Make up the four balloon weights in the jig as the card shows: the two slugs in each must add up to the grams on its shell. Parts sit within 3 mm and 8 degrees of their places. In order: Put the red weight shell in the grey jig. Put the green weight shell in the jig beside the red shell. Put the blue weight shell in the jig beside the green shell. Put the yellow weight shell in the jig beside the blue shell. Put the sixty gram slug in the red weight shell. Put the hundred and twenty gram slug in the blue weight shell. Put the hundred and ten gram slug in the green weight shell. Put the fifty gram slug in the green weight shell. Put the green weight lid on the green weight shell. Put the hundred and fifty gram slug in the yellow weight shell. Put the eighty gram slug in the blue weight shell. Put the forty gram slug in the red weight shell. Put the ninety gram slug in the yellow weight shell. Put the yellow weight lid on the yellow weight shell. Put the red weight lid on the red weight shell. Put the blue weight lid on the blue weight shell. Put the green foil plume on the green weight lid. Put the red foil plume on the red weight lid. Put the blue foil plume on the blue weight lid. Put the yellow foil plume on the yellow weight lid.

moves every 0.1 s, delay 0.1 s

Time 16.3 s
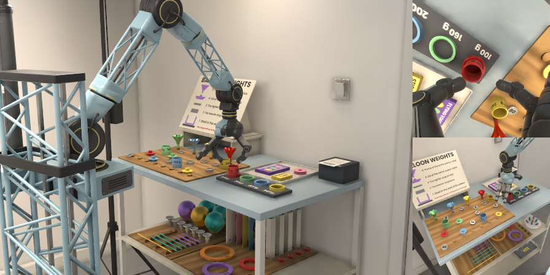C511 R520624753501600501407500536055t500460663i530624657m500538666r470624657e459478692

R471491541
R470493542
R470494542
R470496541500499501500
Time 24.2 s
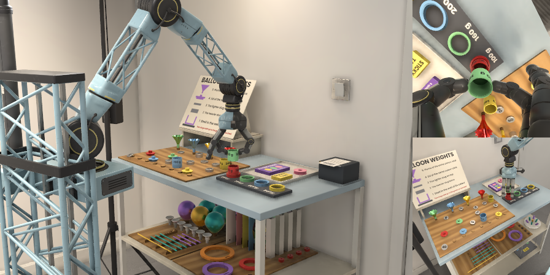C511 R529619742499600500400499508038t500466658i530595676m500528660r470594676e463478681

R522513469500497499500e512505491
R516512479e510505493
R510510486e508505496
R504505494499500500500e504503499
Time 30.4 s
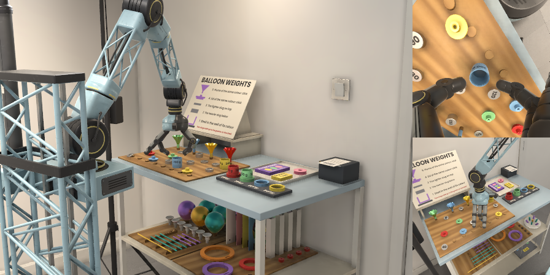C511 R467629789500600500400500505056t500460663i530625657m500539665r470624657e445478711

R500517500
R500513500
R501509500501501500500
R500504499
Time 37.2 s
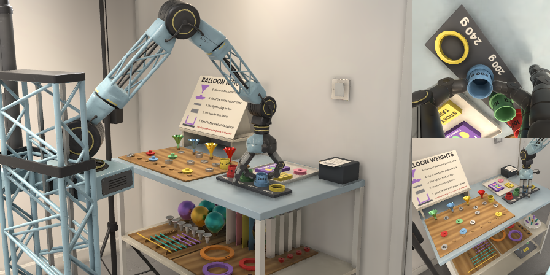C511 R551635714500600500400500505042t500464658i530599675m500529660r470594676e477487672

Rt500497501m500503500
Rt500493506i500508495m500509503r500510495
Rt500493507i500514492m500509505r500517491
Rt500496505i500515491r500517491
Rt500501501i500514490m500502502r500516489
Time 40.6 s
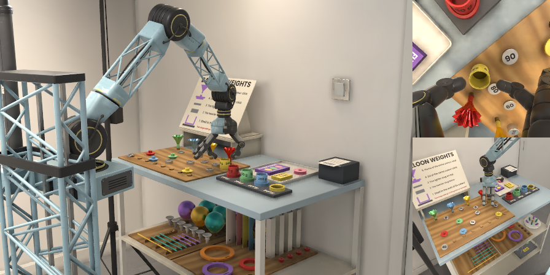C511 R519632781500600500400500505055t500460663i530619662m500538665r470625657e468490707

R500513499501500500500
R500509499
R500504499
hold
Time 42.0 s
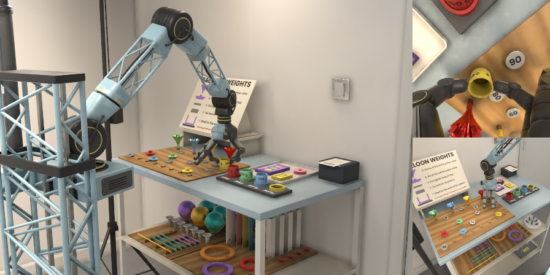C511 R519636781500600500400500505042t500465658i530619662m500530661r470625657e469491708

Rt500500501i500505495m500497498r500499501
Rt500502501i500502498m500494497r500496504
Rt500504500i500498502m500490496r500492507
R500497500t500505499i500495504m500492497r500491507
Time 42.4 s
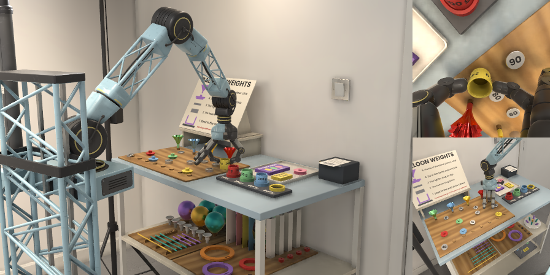C511 R519636781500600500400500505040t500465659i530617664m500528659r470621660e469491708

R500494500t500506496i500494504m500492497r500492507
R500489499i500494504r500492506
R501486496t500506497i500494504r500492505
R506484489t500505498i500493504r500492505
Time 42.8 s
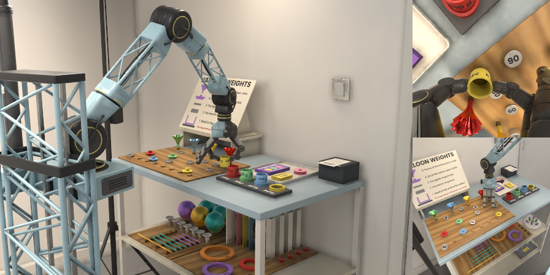C511 R519631780500600500400500505039t500466657i530610669m500528659r470611668e468489706

R511483481i500493504r500494504
R517484470r500493504
R521485461i500494503
R524485457
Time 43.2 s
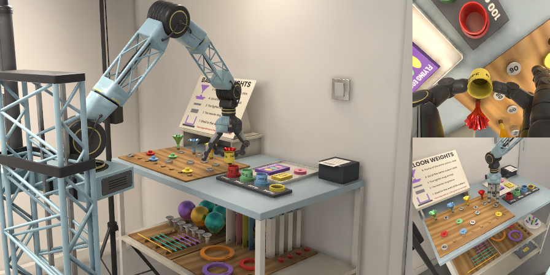C511 R526624768500600501400500505039t500466657i530602673m500528659r470602673e467485697

R524487457i500495502r500497501
R525489457i500496502r500497501
R525491456i500496502r500497501
R524492456r500496502
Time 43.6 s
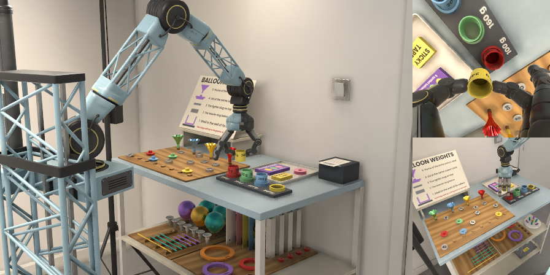C511 R536620749500600501400500505039t500466657i530597676m500528659r470598675e467482685

R524493456
R524496457
R525499457499500501500
R524501457
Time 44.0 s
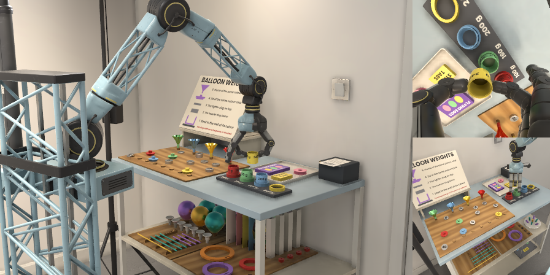C511 R547618730499600500400499505039t500466657i530595676m500528659r470595676e470481676

R524503456
R524505456
R524508457
R522511461
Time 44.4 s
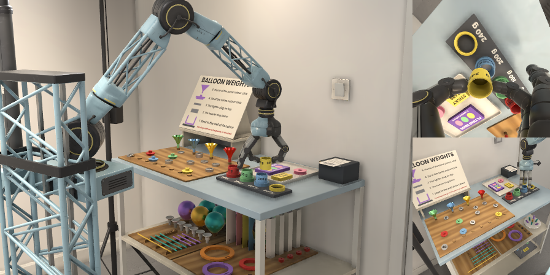C511 R557620711499600500400499505039t500466657i530595676m500528659r470595676e474484667

R518512466
R513511476
R508510486
R503506494
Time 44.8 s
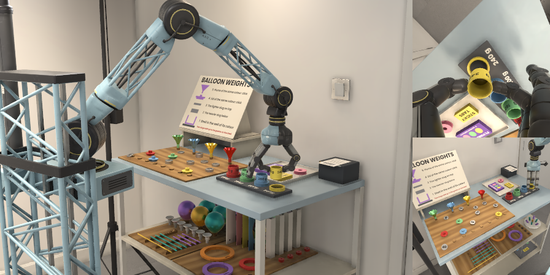C511 R563625699499600500400499505039t500466657i530595676m500528659r470595676e478487663

hold
R500500500
R500500500500500499500
hold
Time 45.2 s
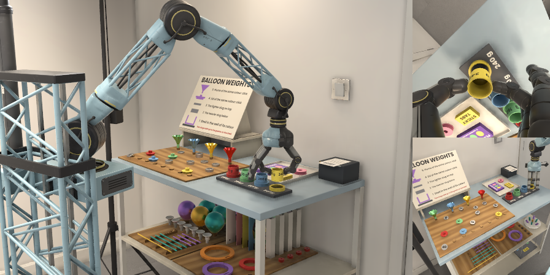C511 R563626699500600500400500505039t500466657i530595676m500528659r470595676e478487663

hold
R500505500
R500512500
R500514500
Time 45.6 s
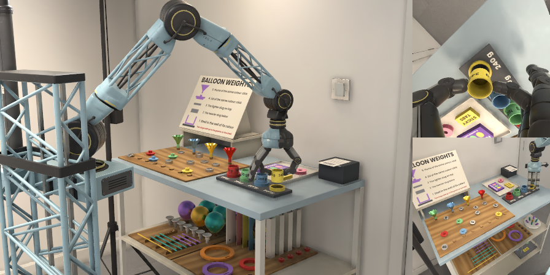C511 R563628699500600500400500505039t500466657i530595676m500528659r470595676e479488663

R500511500
R500509500
R500509500
R500509500
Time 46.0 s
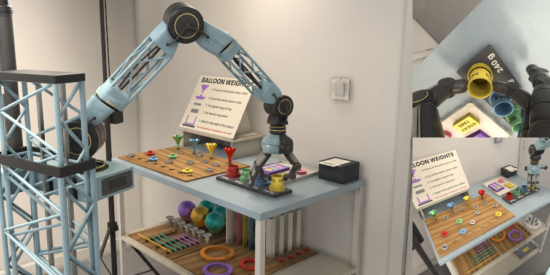C511 R564633699500600500400500505039t500466657i530595676m500528659r470595676e481490663

R499508500
R499505500
hold
R500501500
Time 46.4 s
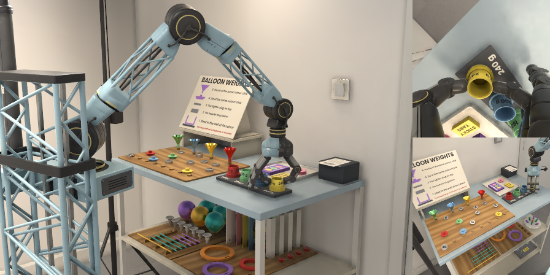C511 R563635699500600500400500505039t500466657i530595676m500528659r470595676e482491663

hold
Rt500504499m500494499
Rt500501500m500498500
Rt500499500m500499500
Rm500501500
Rt500499500
Rt500499500m500501500
Rt500497501m500503499
Rt500493506i500510495m500508504r500510495
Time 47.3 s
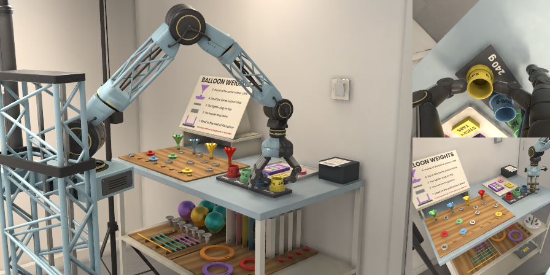C511 R563635699500600500400500505044t500463657i530595676m500530659r470595676e482491663

Rt500495506i500517491r500517491
Rt500499504i500522486m500505504r500522486
Rt500502499i500518487r500518487
R500495500i500512490
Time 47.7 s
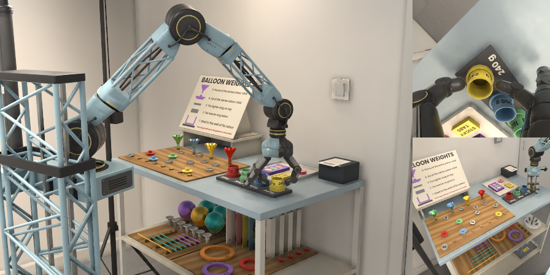C511 R563635699500600500400500505054t500460662i530617664m500537664r470616664e482491663

R499489501t500501499i500507494r500508494
R497483505500501500500i500504496
R494480510r500503497
R488479520500502500500e485486513
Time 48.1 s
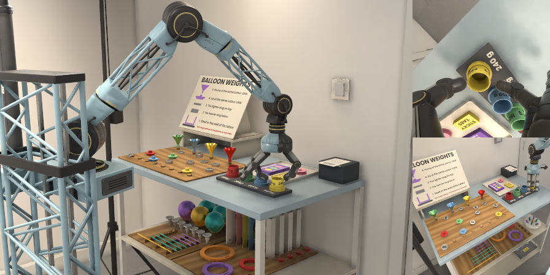C511 R562628701500600500400500506053t500461661i530623658m500537664r470624658e479488664

R481481529500503500500e483486518
R477483538500504500500e483487519
R474485541500505500500e483489519
R473486543500505500500
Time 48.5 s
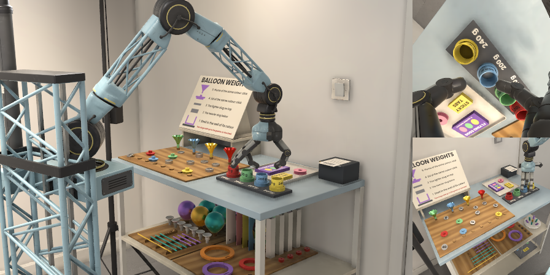C511 R553621716500600500401500512054t500461661i530624657m500537664r470624657e471482672

R473488544500505500500
R474489543500504501500
R473492543500504501500
R473493543500505500500
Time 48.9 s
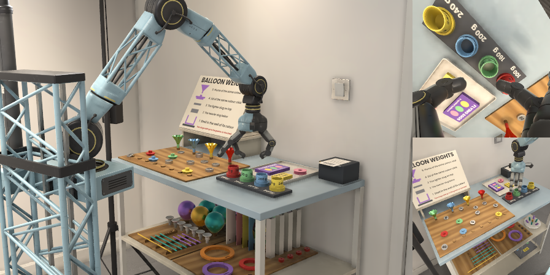C511 R541616735500600500402500519054t500461661i530624657m500537664r470624657e465479680

R472495543500505500500
R473497543500504501500
R473499543500504501500
R473500544500505500500
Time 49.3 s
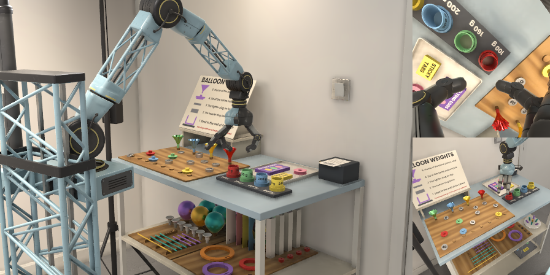C511 R530615754500600500404500526054t500461661i530624657m500537664r470624657e461478690

R473502544500505500500
R473504543500504500500
R473505543501504500500
R473506543501505500500
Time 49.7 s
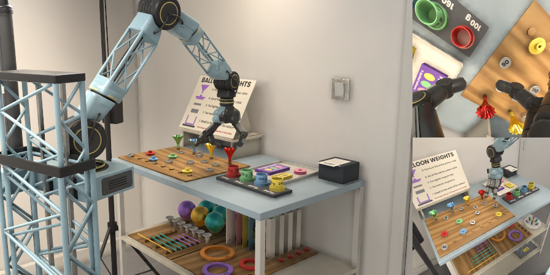C511 R518616773500600499406500533054t500461661i530624657m500537664r470624657e458480700

R473509543500505500500
R473512543500504500500
R473512543501504500500
R474514541501504500500
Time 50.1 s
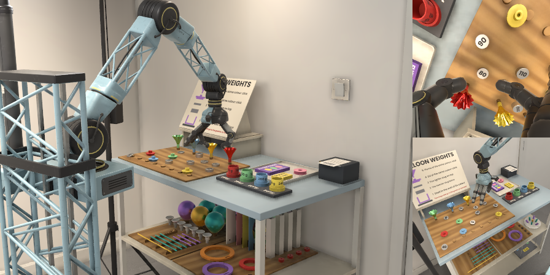C511 R506621792500600499408500540054t500461661i530624657m500537664r470624657e457485712

R476515540501504500500
R480518532500504500500
R485518523
R492517513501501500500
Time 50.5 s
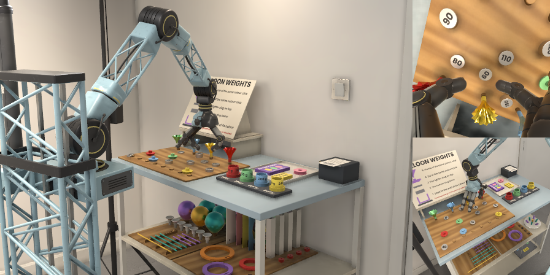C511 R498628806500600499411501545054t500461661i530624657m500537664r470624657e456491723

R496514506
R499508501
hold
hold
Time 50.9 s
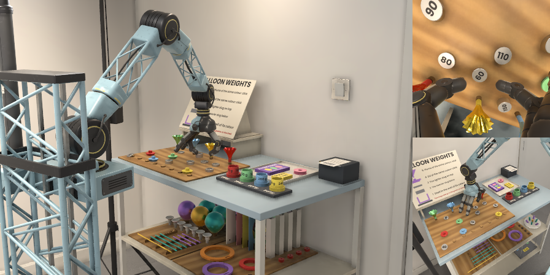C511 R497632808500600500411500545054t500461661i530624657m500537664r470624657e457493725

hold
hold
R500508500t500504496m500496496
R501516500t500502500i500500501m500497500r500499501
R501520500t500504499i500497503m500494498r500497503
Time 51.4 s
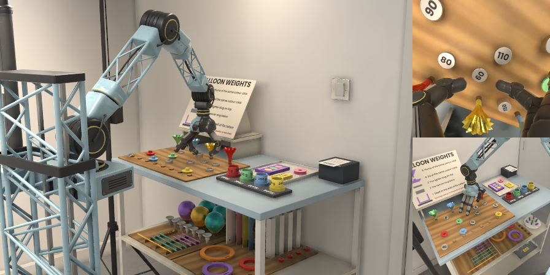C511 R497634808500600500411500545050t500462660i530624657m500535662r470624657e458494726

R500518500t500501498i500501500m500498498r500501500
R500513500t500500501i500499500m500499499r500501500
R500510500t500503499i500496503m500494496r500496503
Rt500501499i500501499m500501499r500499500
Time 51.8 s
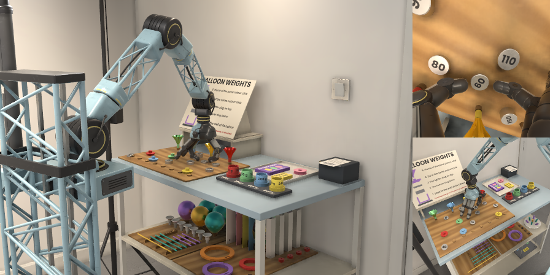C511 R497641808500600500411500545045t500464659i530623658m500532661r470625657e460497729

Rr500502498
Rr500505496
Rr500505495
Rt500503501m500499501
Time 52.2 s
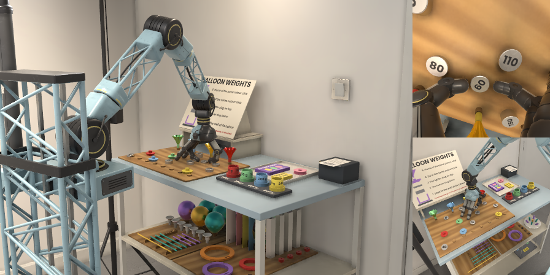C511 R497642808500600500411500545044t500465657i530624657m500532659r470622659e460497729

Rt500506501m500496501r500502498
hold
Rt500505500m500496501
Rt500504500m500495500
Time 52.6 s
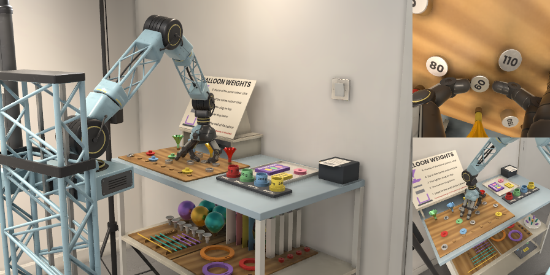C511 R497642808500600500411500545036t500470658i530624657m500529660r470625656e460497729

Rm500495500
Rt500503500m500495500
Rt500499500m500499500r500499501
Rt500501498i500496503m500496498r500495504
Ri500493506r500493506
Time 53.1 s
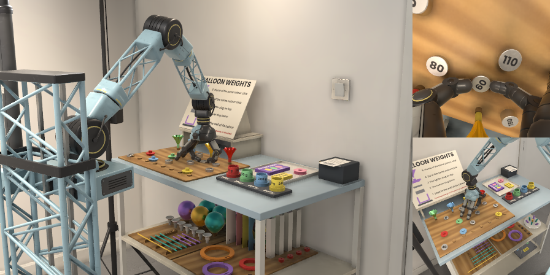C511 R497642808500600500411500545031t500472658i530624657m500525660r470625657e460497729

Rt500503499m500495499r500493506
R500499500i500494505r500493506
R501498500i500492506r500492506
R501497500i500492506r500495504
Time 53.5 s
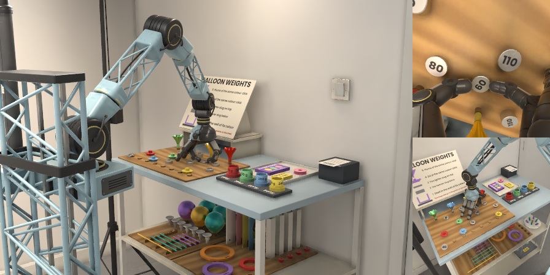C511 R497641808500600500411500545029t500472657i530618662m500524660r470618662e460497728

R500497499
R500494499t500503499m500495498r500496503
R500490499t500504499i500495503
R502483496t500505499i500495503m500494498r500497502
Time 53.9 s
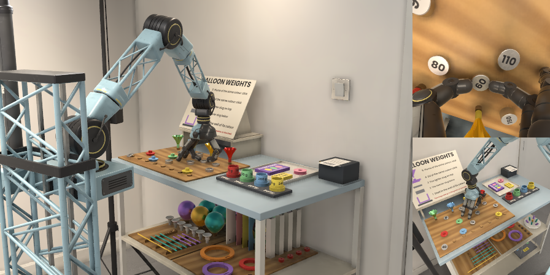C511 R497639808500600500411500545028t500472658i530612667m500523660r470613666e459496727

R504477492t500505498i500494504m500493497r500496502
R508475484t500506498i500493504m500491497r500495503
R511477476i500493504m500490496r500494504
R515480467t500507497i500494503r500492505
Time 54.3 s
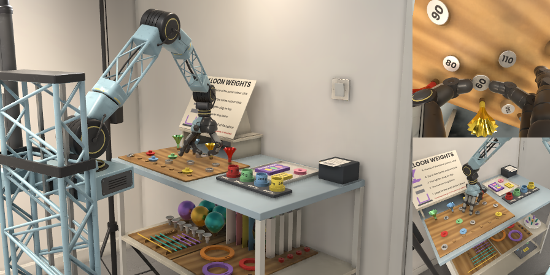C511 R499630803500600500411500545027t500473658i530604672m500523660r470608669e457489720

R518483461i500494503m500489495r500493504
R520487457i500494503
R521490457r500496502
R521493456i500497501r500496502
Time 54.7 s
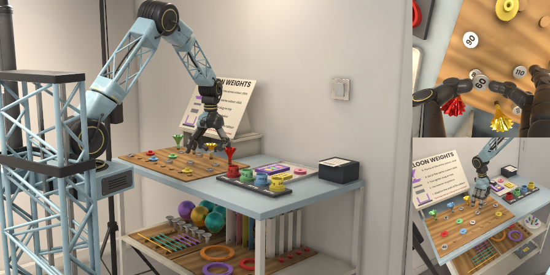C511 R507623786500600500411500545027t500473658i530597675m500523660r470601674e457482707

R521495456
R521497456
R520499457i500499500r500497501
R520501457
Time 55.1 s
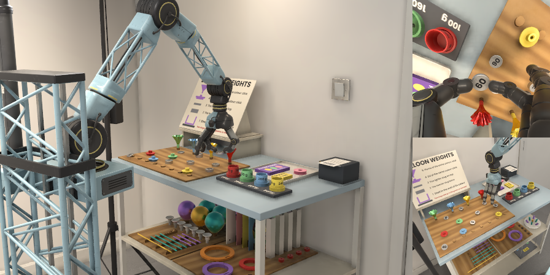C511 R516622766500600500411500545027t500473658i530595676m500523660r470598675e458479697

R519501459
R517502465
R513502472
R509502481
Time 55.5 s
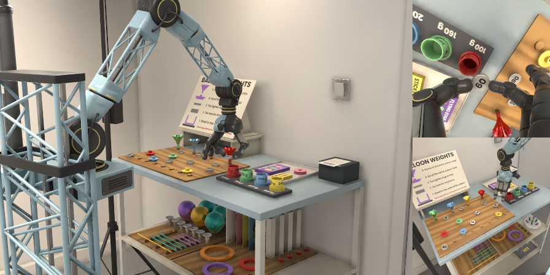C511 R524622750500600500411500545027t500473658i530594676m500523660r470595676e460478689

R505502488
hold
R501500499
hold
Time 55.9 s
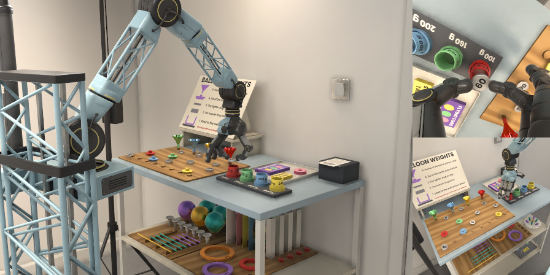C511 R525623745500600500411500545027t500473658i530594676m500523660r470595676e460478688

hold
R501505500
R501511501
R502513501
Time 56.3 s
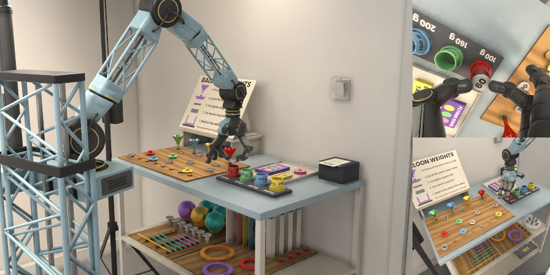C511 R526625746500600500411500545027t500473658i530594676m500523660r470595676e462479689

R501511500
R500508500
R500506500
hold
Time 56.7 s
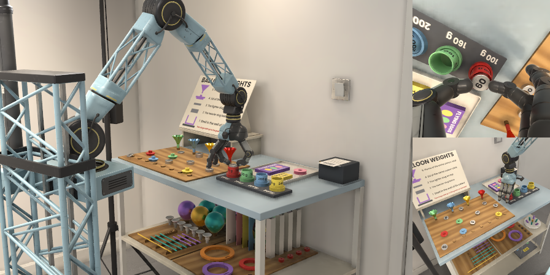C511 R526629746500600500411500545027t500473658i530594676m500523660r470595676e464480690

hold
R500501500t500505498m500492497
Rt500502499m500497499
Rt500499500m500501500
hold
Rt500498500
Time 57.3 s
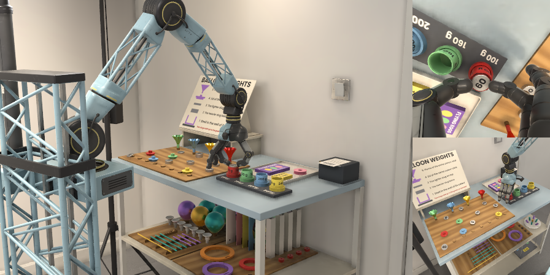C511 R526630746500600500411500545028t500473658i530594676m500523660r470595676e464480690

Rm500502500
Rt500496500i500504498m500505500r500504498
Rt500491501i500512494m500510500r500512494
Rt500489502i500516491m500512501r500519489
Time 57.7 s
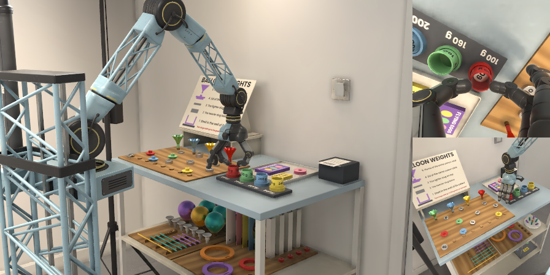C511 R526630746500600500411500545035t500470658i530598674m500527659r470599674e464480690

Rt500490502i500520488m500510501r500519488
Rt500492501m500503500r500516489
Ri500510493m500499500r500511491
Rt500497500i500508494m500497500r500507494
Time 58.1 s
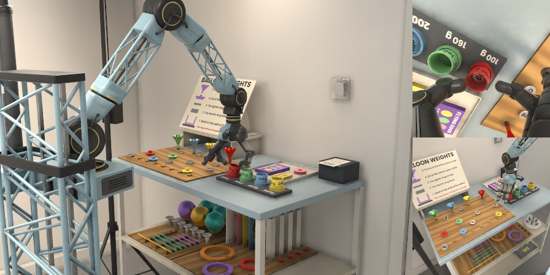C511 R526630746500600500411500545052t500460659i530618662m500535660r470622660e464481690

Rt500503499i500507495
R500499500t500505499r500503497
R499495501
R497491503500499500500
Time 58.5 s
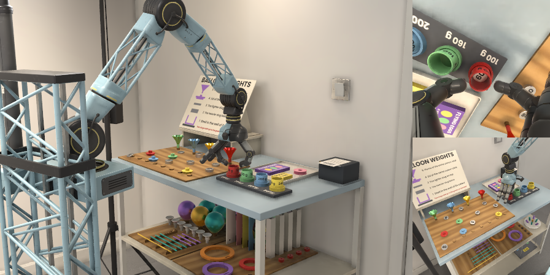C511 R526629746500600500411500545047t500463658i530625657m500533660r470620661e464480690

R490490508500497500500t500502500r500503497
R483492515500495500500r500503497
R474494522500493500500r500503497e486494510
R467497528500491500500r500503497
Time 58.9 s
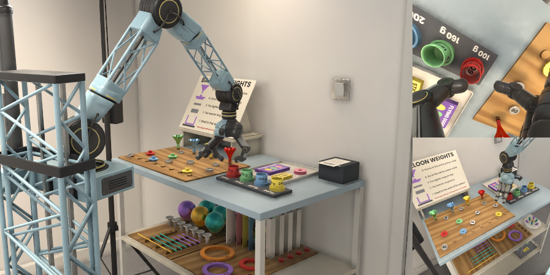C511 R519625752500600500408500539045t500465658i530624657m500533660r470618663e459478692

R463498531500490500500r500503497
R463499532500490500500
R462500532500490500500r500505496
R462501532500489500500r500506495
